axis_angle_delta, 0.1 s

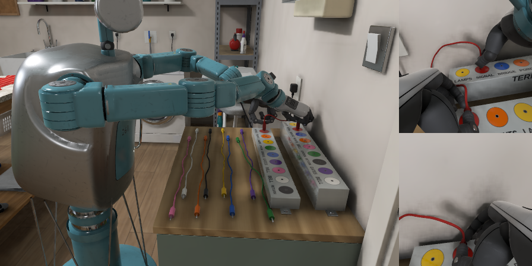R 724 154 84, 29 53 -80, 87 -48 -1, 1, tips 18 35 107, 19 57 108, 7 43 67. L 614 199 56, 13 -51 -85, -97 -25 0, 1, tips 18 -34 106, 18 -57 108, 6 -44 70. Base. Camera 445 -842 436, -7 93 -37, 100 7 0

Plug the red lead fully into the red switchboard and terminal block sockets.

right position: 0.1 0.1 -0.4; rotation: -0.07 0.93 -0.36 0.2; gripper: 0.0; thumb: 0.3 2.4 -1.7; index: 0.5 -2.3 -1.7; middle: 0.0 0.0 -0.3
left position: 0.1 0.1 -0.5; rotation: 0.13 0.97 0.19 0.3; gripper: 0.0; thumb: 0.0 -0.9 -0.3; index: 0.1 0.8 -0.4; middle: 0.0 0.0 -0.1
